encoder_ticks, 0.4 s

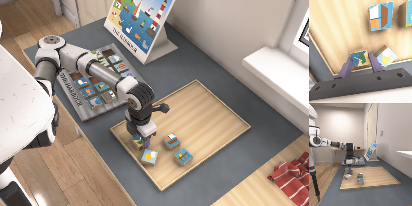R joints -55 80 96 140 100 93 -77, 534 -85 31, -1 0 -100, -14 -99 1, 48. Torso joints 584. Base. Camera 100 -552 982, 47 44 -76, 71 -71 3
1418,2964,3142,3644,3190,3109,1174,48,584,0,0,2048

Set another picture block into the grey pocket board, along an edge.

1419,2966,3135,3645,3183,3111,1172,34,584,0,0,2048
